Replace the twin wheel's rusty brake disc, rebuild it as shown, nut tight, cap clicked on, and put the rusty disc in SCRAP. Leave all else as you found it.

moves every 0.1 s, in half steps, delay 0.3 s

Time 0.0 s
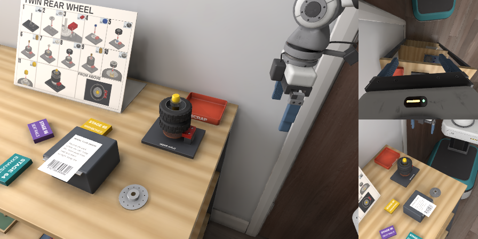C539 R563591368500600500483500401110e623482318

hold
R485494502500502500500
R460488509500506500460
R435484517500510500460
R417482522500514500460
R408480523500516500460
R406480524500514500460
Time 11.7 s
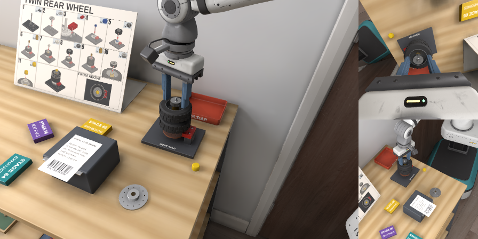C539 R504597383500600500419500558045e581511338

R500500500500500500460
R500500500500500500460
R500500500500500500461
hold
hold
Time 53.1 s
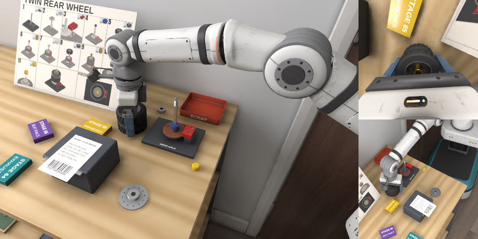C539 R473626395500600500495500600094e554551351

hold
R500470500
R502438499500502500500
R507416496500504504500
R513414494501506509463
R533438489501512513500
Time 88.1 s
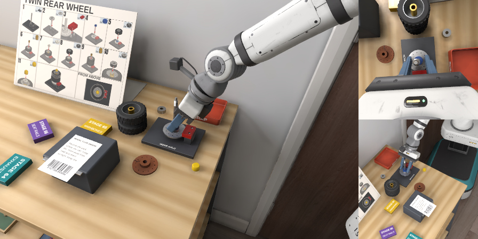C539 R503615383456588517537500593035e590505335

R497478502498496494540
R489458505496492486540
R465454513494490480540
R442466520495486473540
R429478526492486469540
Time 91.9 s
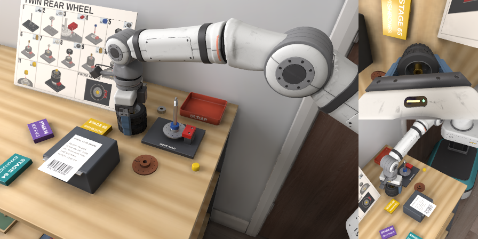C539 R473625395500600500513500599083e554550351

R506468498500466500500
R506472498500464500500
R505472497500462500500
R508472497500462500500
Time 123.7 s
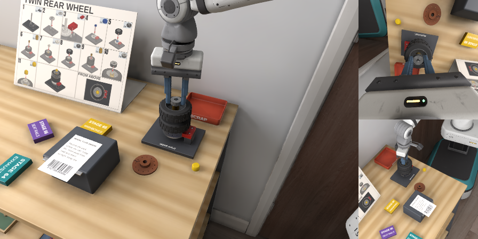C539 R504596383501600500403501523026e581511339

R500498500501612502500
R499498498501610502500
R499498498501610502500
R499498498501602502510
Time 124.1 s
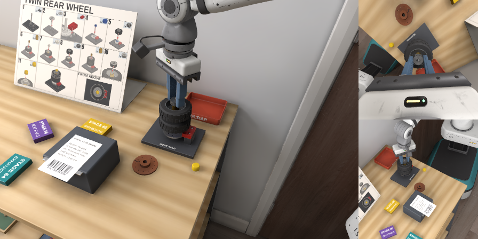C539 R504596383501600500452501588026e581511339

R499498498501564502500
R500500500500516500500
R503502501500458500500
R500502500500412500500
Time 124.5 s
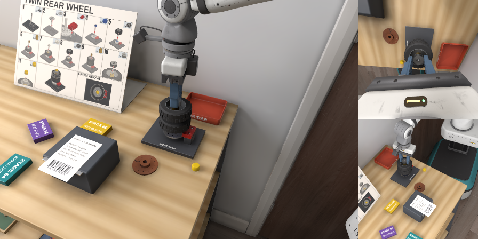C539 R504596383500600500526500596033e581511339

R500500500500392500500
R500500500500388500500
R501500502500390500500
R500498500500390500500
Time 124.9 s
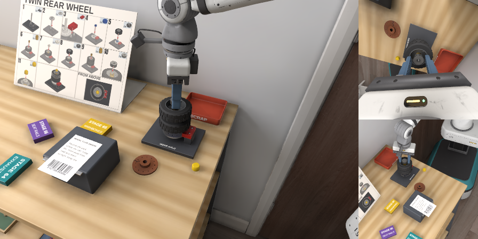C539 R504596383500600500487500599036e581511339

R500500500500390500500
R500500500500390500500
R500500500500388500500
R498500501500388500500
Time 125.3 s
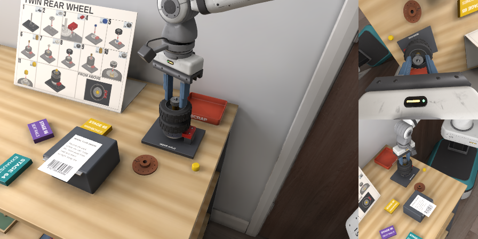C539 R504596383500600500417500556036e581511339

R500500500500390500500
R500498500500390500500
R500498500500390500500
R499500498502390499500
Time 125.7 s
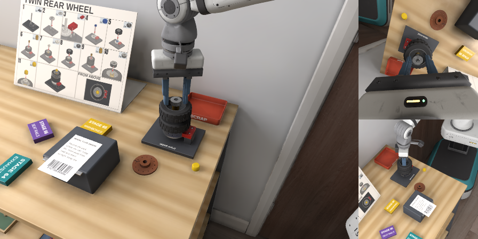C539 R504597383500600500403500476036e581512339

R499500498502390499500
R500500500500390500500
R500500500500390500500
R502500499500390500500
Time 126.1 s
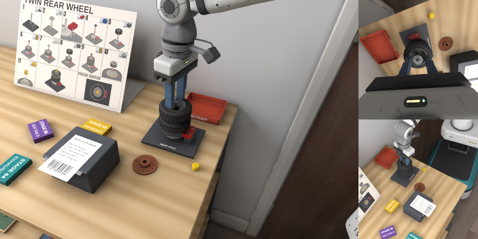C539 R503597383500600500453500412036e581512339

R501498497500388500500
R500498500500388500500
R500500500500390500500
R502500499500390500500
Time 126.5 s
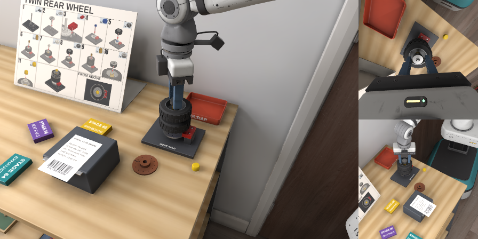C539 R504597383500600500534500406036e581511338

R503500501500390500500
R500498500500390500500
R500500500500390500500
R502500499501390502500
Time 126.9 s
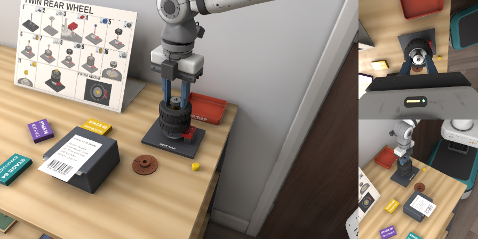C539 R504596382500600499593500462036e581511338

R503500501501390502500
R501498502502396499500
R500500500502436499500
R499500498500478500500
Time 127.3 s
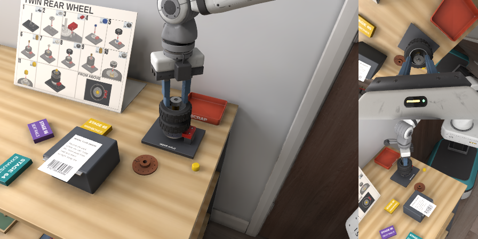C539 R504596382500600500590500543036e581511338

hold
R501500502500500500464
hold
hold
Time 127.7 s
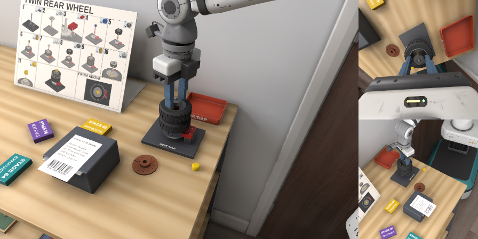C539 R504596382500600500566500575036e581511338

hold
hold
hold
hold
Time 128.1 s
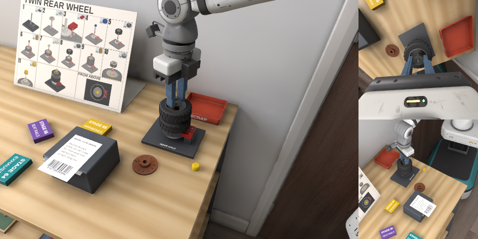C539 R504597383500600500567500575027e581511338

hold
R499498498498546501500
R499498498498594501500
R499498498500610500500
R499498498500610500500
R499498498499610503500
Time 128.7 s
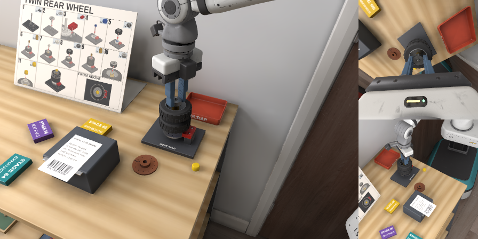C539 R504597383500600500582500557026e581511338

R497498499499610503500
R497498499500612500500
R497498499500612500500
R497498499499610503500
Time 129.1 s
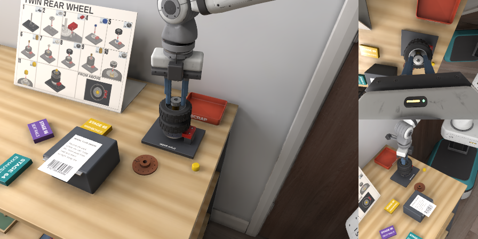C539 R504597383500600500597500477026e581511338

R497498499499610503500
R497498499498610501500
R497498499500610500500
R497498499501612502500
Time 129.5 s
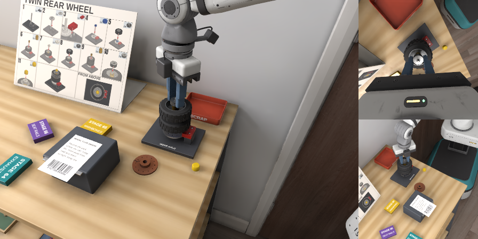C539 R504597383500600500548500412026e581511338

R497498499499612503500
R497498499501610502500
R497498499500610500500
R497498499499610503500
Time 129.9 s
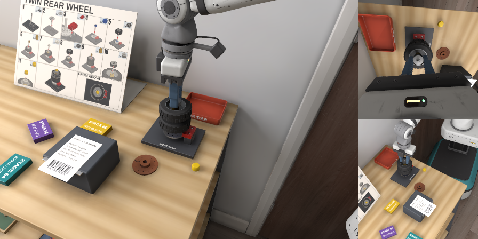C539 R504597383500600500467500406026e581512339

R499498498499610503500
R499498498501612502500
R499498498498612501500
R499498498499610503500
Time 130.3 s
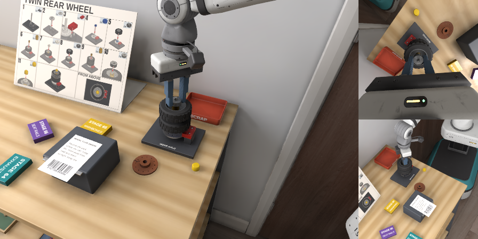C539 R504597383500600500408500461026e581511339

R499498498501610502500
R499498498498610501500
R499496498499610503500
R499496498501612502500
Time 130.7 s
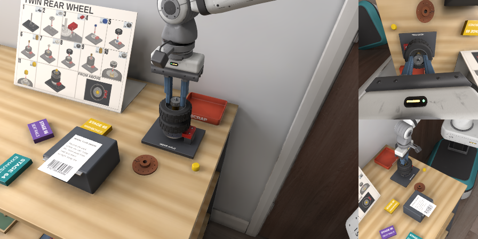C539 R504597383500600500410500543026e581511339

R499496498500612500500
R499496498501610502500
R499496498501602502510
R499498498500564500500
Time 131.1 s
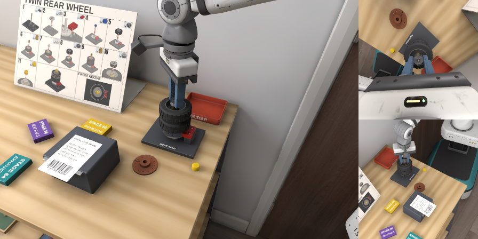C539 R504597383501600500471500596026e581511339

R499498498500516500500
R499500498501458502500
R501500502500412500500
R501500502500392500500
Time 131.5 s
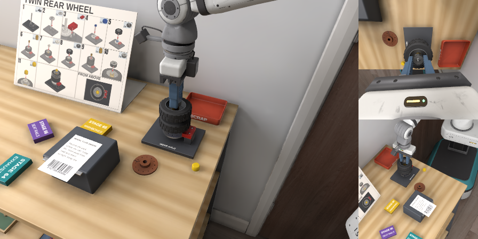C539 R504597383501600500530500596031e581511339

R501500502500388500500
R500500500500390500500
R498500501500390500500
R498500501500390500500
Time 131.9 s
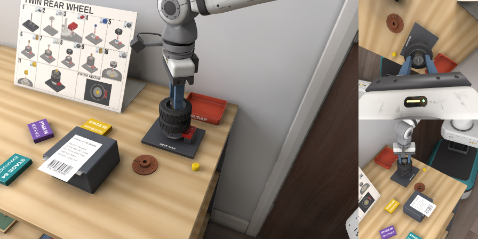C539 R504597383500600500466500594036e581511338

R500498500500390500500
R500498500500388500500
R500500500502388499500
R500500500502390499500
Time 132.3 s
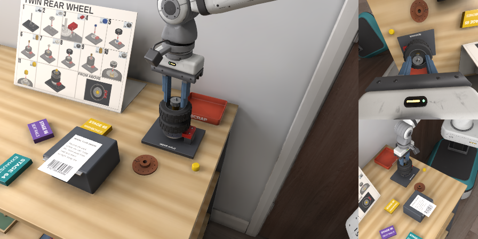C539 R504597383500600500408500538036e581511339

R499500498500390500500
R500500500500390500500
R500500500500390500500
R500498500502390499500
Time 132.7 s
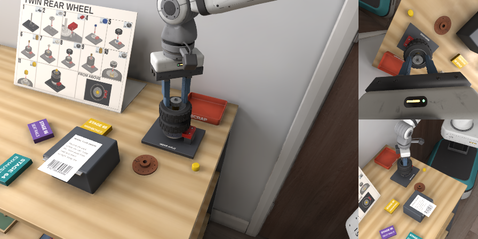C539 R504597383500600500410500456036e581511338

R500500500502390499500
R501500497500390500500
R502500499500390500500
R500498500502388499500
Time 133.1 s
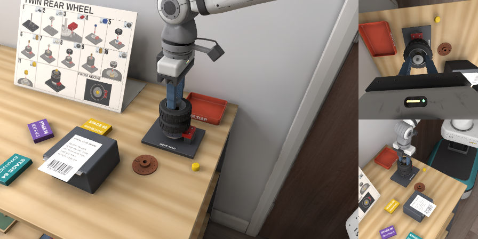C539 R503597383500600500472500404036e581511339

R500498500502388499500
R500500500500390500500
R502500499500390500500
R502500499500390500500
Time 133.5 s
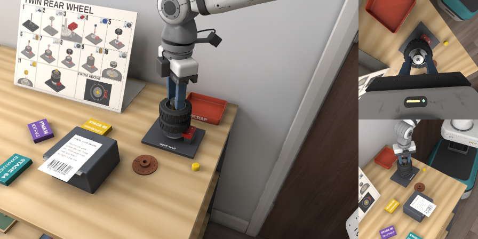C539 R503597383500600500553500415036e581511338

R502500499502390499500
R501500502502390499500
R500498500500396500500
R500498500500436500500
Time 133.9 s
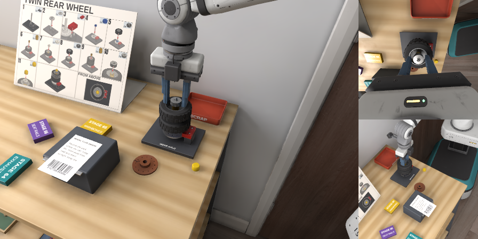C539 R504597382500600500598500482036e581511338

R500500500500478500500
hold
R500500500500500500464
hold
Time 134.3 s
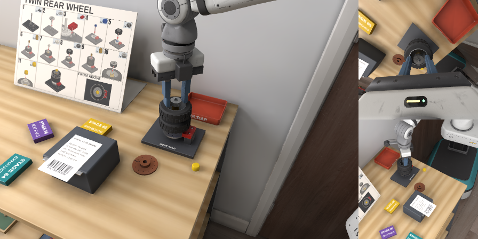C539 R504597383500600500591500541036e581511338

hold
hold
hold
hold
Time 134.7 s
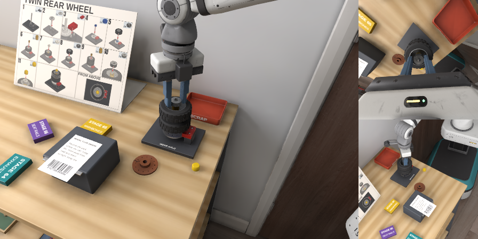C539 R504597383500600500591500541027e581511338

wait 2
R499500498500548500500
R499500498498594501500
R497500499498610501500
R497500499500612500500
R497500499501610502500
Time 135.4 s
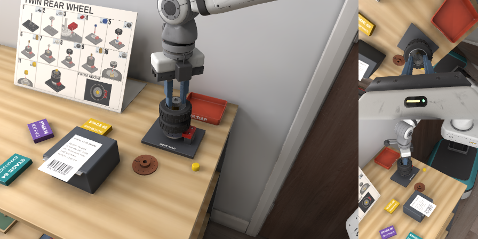C539 R504597383500600500596500528026e581511338

R497498499501610502500
R497498499500612500500
R497498499499612503500
R497498499499610503500
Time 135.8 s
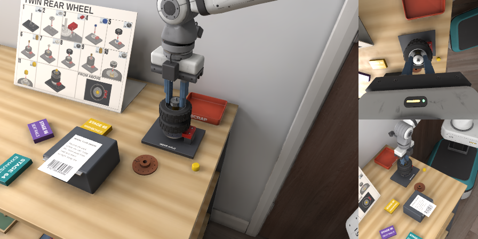C539 R504597383500600500586500448026e581511338

R497498499500610500500
R497498499500612500500
R497498499499612503500
R499498498501612502500
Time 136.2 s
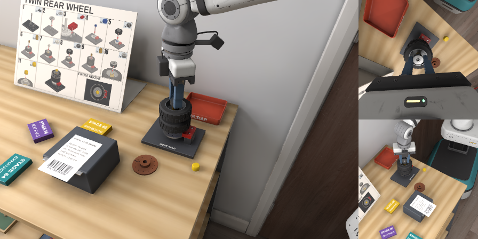C539 R504597383500600500519500402026e581511339

R499498498500612500500
R499498498498610501500
R499498498499610503500
R499498498501612502500
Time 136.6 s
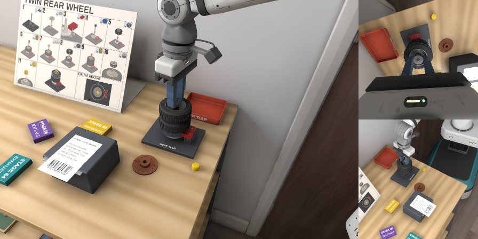C539 R504597383500600500439500420026e581512339

R499498498498612501500
R500498500498614501500
R498498501501606502500
R500498500501566502500
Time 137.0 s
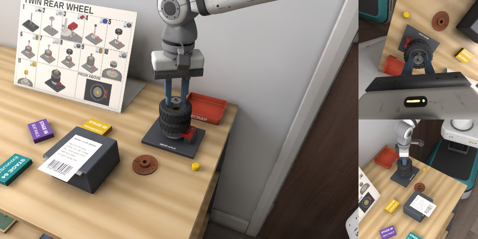C539 R504597383500600500400500491027e581511338

hold
R500498500500506500500
hold
hold
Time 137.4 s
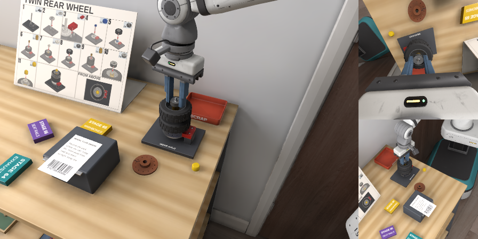C539 R504597383500600500417500556027e581511339

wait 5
R500498500500502500512
hold
hold
R500498500
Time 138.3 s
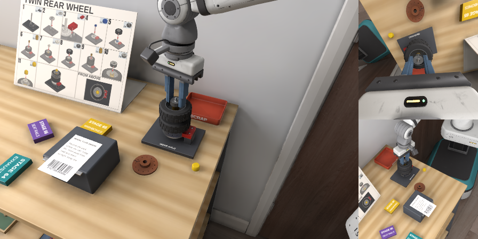C539 R504597383500600500419500558026e581511338

hold
hold
hold
hold
hold
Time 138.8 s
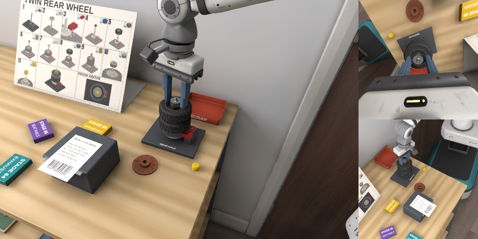C539 R504597383500600500419500559038e581511338

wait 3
R496480490500492500500
R492464477500484500500
R491474456500474500500
R493498440500468500500
R500520436500466500500
R509534440500464500500
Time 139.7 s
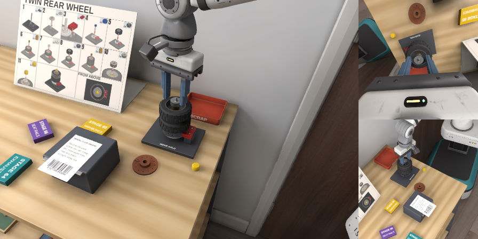C539 R503593380500600500416500554038e582510337

R520546449500464500500
R525552458498466501500
R531554466498466501500
R536556470500464500500
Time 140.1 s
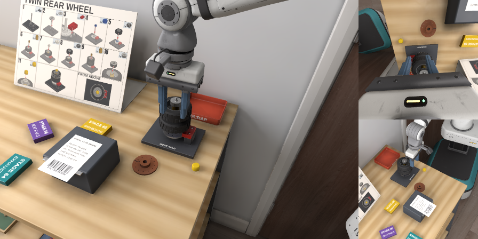C539 R503596368500600500405500531038e583508331

R539558475500464500500
R539556483500466500500
R536550489499470498500
R531542492499474498500
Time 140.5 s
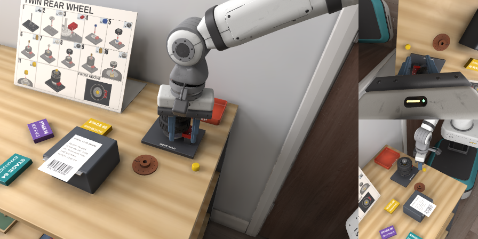C539 R509608359500600500400500504038e585505328

R518526495500486500500
hold
hold
hold
